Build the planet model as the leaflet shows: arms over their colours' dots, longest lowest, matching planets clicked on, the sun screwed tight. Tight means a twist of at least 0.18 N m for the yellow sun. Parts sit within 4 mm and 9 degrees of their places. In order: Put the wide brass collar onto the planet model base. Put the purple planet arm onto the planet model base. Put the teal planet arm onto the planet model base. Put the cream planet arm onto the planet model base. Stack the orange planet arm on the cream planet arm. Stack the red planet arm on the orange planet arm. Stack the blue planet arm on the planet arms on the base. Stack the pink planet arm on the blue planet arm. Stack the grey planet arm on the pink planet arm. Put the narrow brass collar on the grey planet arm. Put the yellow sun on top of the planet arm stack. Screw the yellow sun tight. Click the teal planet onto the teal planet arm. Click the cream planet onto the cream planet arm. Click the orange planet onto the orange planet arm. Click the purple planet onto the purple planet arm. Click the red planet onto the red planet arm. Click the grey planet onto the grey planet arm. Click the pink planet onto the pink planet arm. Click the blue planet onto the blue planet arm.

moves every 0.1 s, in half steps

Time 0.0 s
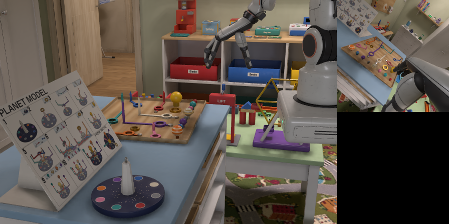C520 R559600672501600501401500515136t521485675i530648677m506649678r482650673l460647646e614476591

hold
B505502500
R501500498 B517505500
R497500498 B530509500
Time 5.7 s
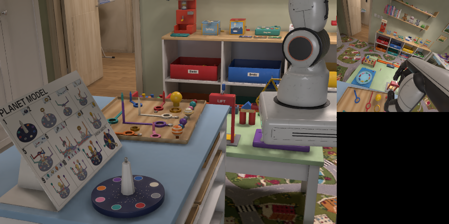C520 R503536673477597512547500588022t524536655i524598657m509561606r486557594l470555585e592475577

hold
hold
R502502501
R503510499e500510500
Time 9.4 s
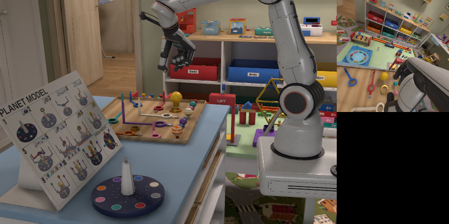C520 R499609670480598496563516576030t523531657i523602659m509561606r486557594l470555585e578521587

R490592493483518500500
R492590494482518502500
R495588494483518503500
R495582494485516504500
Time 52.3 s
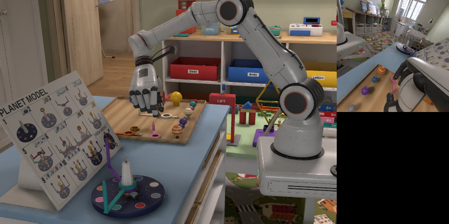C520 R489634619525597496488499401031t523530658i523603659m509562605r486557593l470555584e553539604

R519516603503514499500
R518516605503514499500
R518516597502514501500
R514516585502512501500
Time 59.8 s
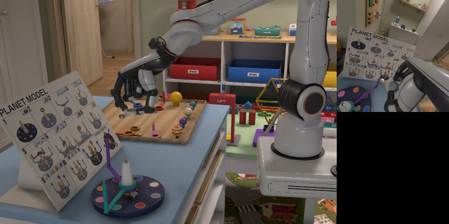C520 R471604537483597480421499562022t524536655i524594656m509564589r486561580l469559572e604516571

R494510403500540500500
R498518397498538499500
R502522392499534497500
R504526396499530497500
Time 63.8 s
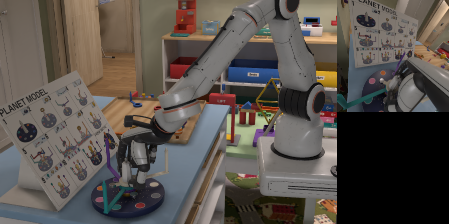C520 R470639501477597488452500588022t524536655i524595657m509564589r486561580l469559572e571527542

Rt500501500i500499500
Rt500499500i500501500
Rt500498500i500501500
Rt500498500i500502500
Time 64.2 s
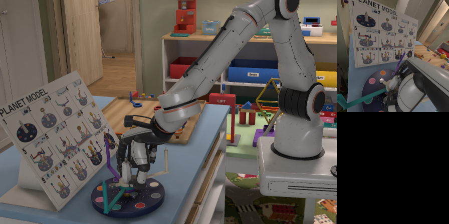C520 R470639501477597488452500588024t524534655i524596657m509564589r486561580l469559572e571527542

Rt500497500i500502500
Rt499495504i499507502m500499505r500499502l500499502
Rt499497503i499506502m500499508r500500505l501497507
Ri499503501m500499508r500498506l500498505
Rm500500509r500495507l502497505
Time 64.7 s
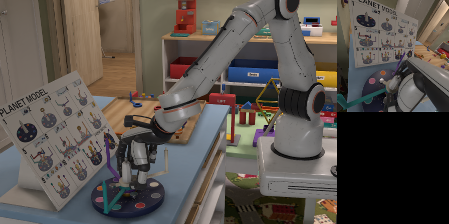C520 R470639501477597488452500588032t523530658i523603659m509563596r486560585l469557578e571527542

Rm500499508r500496506l501498504
Rm500499506r500498505l501498504
R501492503r500500503
R501480503m500500502r500500502l501500502
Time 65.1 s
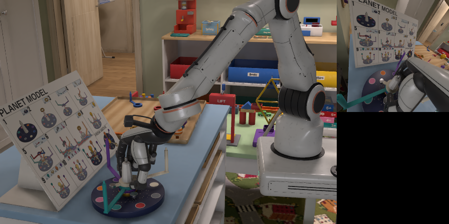C520 R470638501477597488452500588031t523530658i523603659m509562604r486556591l470554582e571527542

R502462501r500501502l501501502
R502444501r500501502
R502430511l500501501
R498420530499500497500t499500499
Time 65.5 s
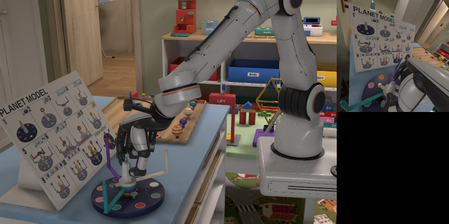C520 R470627502477596488452500588031t523530658i523603659m509562606r486557594l470555584e575524545

R496436558497500493500
R494472586497502491500
R492504606495502489500
R491514608495502489500
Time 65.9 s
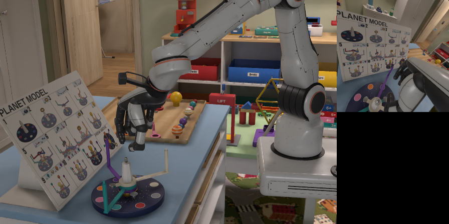C520 R469620516482597486453504588031t522530657i523603659m509562606r486557594l470555584e580520555

R492512611496502488500
R493512609496502488500
R493514609497504491500
R493514609497504491500
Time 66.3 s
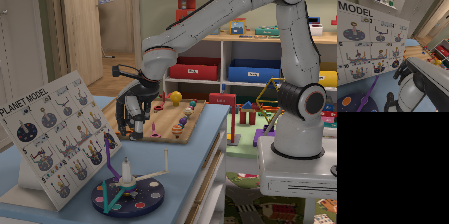C520 R467624542492598481455513588031t522530657i523603659m509562606r486557594l470555584e581519562

R494514610497504491500
R494512608497504491500
R493512609497504491500
R493514609497504491500
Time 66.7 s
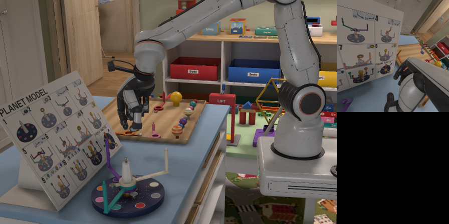C520 R466627566500597477458521589031t522530657i523603659m509562606r486557594l470555584e579519567

R493514609497504491500
R492514606497504491500
R493516609497504491500
R495520603497504491500
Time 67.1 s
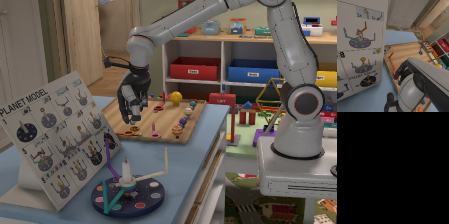C520 R465631590507596473463528589031t522530657i523603659m509562606r486557594l470555584e573521572

R497528583498504492500
R498538549
R499536519501502498500
R503518502
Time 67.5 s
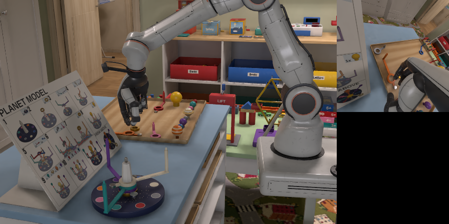C520 R464638602511595471466532588031t522530657i523603659m509562606r486557594l470555584e566524576

R503502499
hold
hold
hold
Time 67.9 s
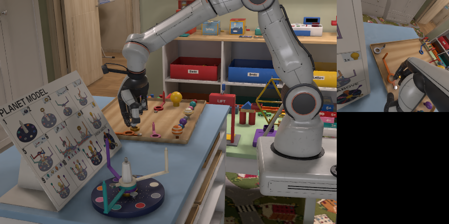C520 R464638602511595471466531589031t522530657i523603659m509562606r486557594l470555584e566524576

hold
hold
R503498499
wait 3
R500518500
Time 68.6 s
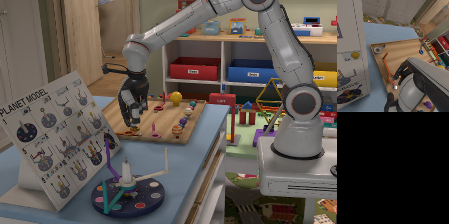C520 R464638602511595471466531589031t522530657i523603659m509562606r486557594l470555584e566524576

R499536502
R499538502
R498526503
R494514513
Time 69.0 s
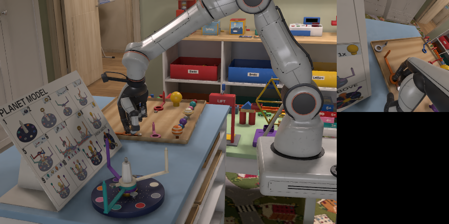C520 R463646602511595472466530589029t522530657i523600658m509562606r486557594l470555584e562526577

R489508519
R487506523i499505502
R487506523
R489502519i499507503
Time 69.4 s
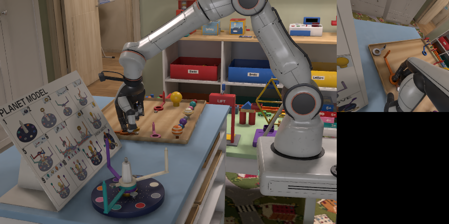C520 R460646607510595472466530589029t522530657i523599657m509562606r486557594l470555584e559528579

R493498514
R497486508501498503500i499507503
R500478507503494509500i499506502
R501480513508488520500i500501500
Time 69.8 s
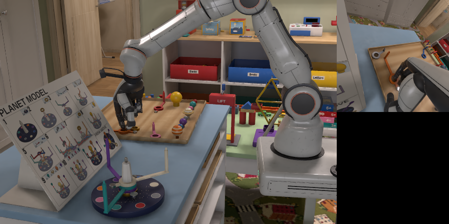C520 R458643609507596475461526588033t522530657i522607661m509562606r486557594l470555584e561527579

R498490520514484529500i500497498
R497498525515482535500
R497498525514482536500
R499498519510488531500i500499500
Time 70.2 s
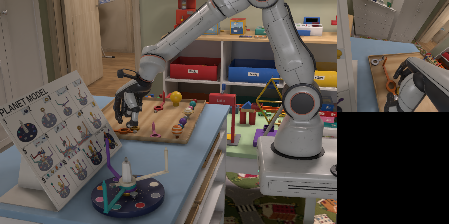C520 R456643615486598484446506584031t522530657i523603659m509562606r486557594l470555584e570523578

R499500512506492523500
R501500506503496514500
hold
hold
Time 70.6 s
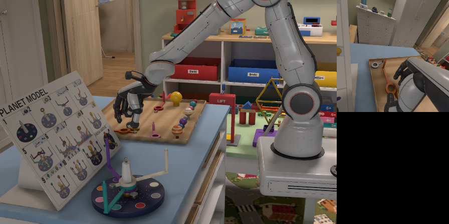C520 R456643616478596485443500582031t522530657i523603659m509562606r486557594l470555584e573522578

hold
hold
R501516503500506500500
R500532507500510500500
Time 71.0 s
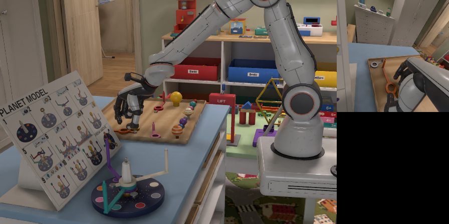C520 R456644616478596486445500583031t522530657i523603659m509562606r486557594l470555584e572522579

R499536504500508500500
R502528501
R503514499
hold
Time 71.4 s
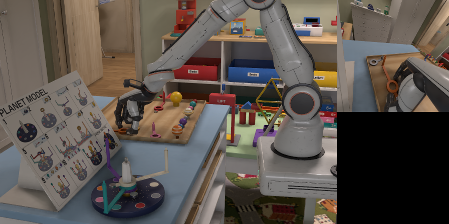C520 R455649617477596486447500585031t522530657i523603659m509562606r486557594l470555584e568524579

Rt500500501
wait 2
Rt501505498i501495498
hold
Rt501505498
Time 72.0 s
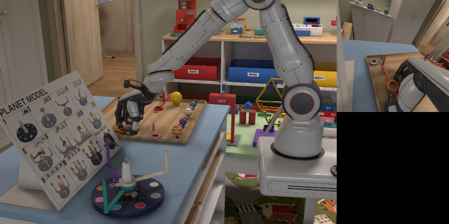C520 R456650617478596486447500585025t523534655i523599657m509562606r486557594l470555584e568524579

Ri500496499
Ri500495500
Rt501504500i501495500
Rt500502499i500499499
Rt500507498i501495498m500500496r500500497l500501497
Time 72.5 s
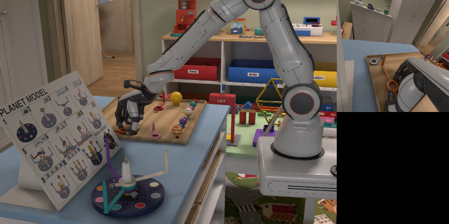C520 R456650617478596486447500585021t524536655i524595657m509562606r486557594l470555584e568524579

Rt500511496i501491496m500499495r500500496l501500496
Rt501511497i502489496r500500496l501501496
R500492500t501512497i502488496m500500495r500500496l501501496
R500478500m500500495r500500496
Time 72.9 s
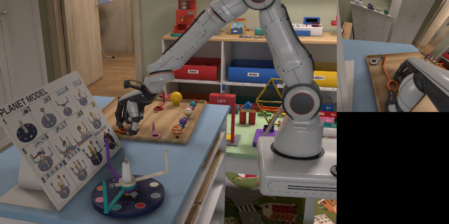C520 R455650617478596486448500585019t524537655i524594656m509561600r486557589l470557580e568524579

R508462496t501509498i501493498m500500496r500501496l500501497
R520450485t501505498i501496498m500500496r500501496l500501497
R536440469500502500500m500500496r500501496l500501497
R552432456t501507498i501494498m500500496r499501496l500501497
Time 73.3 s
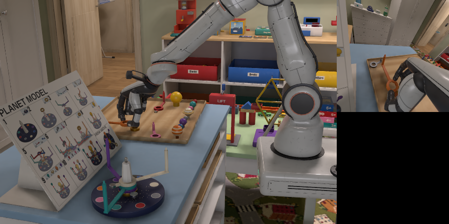C520 R458642615477596487448500585019t524537655i524595656m509561595r486558584l470558576e577520576

R563428447t501508498i501493498m500501496r499501497l500501497
R566428443t501509497i501492497r499502498l500501498
R565430440t501510496i502490496m500502498r500502498
R561432435t501511496i502489496
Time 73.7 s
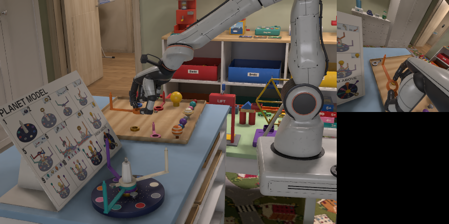C520 R473624602476596488449498586020t524538655i524595656m509563590r486560580l469559573e600516570

R549440425498500496500t501512496r500502499
R534448412
R515460401498500496500
R495476395
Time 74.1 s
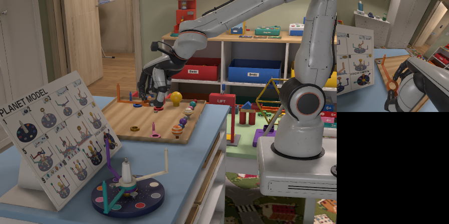C520 R481613586476596488450498587020t524538655i525594656m509564589r486561580l469559572e613517571

R483486391498500496500
R478492390
R476492391497500498500
R474492393
